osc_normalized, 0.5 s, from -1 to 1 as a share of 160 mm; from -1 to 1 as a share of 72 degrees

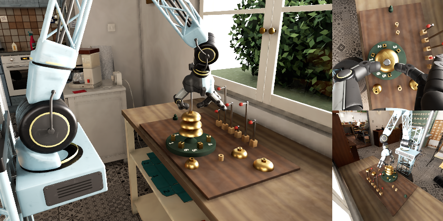R 605 115 190, 12 44 -89, 96 -28 -1, 32, tips 0 -29 158, 30 123 159, 0 26 160, -30 124 157. Base. Camera 41 -703 529, 45 83 -33, 88 -48 -2

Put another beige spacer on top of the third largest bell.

[0.170, 0.527, 0.087, -0.095, -0.004, 0.175, 0.58, 0.000, 0.000, 0.000, 0.000, 0.000, 0.000, 0.000, 0.000, 0.000, 0.000, 0.000, 0.000, 0.000, 0.000, 0.000]
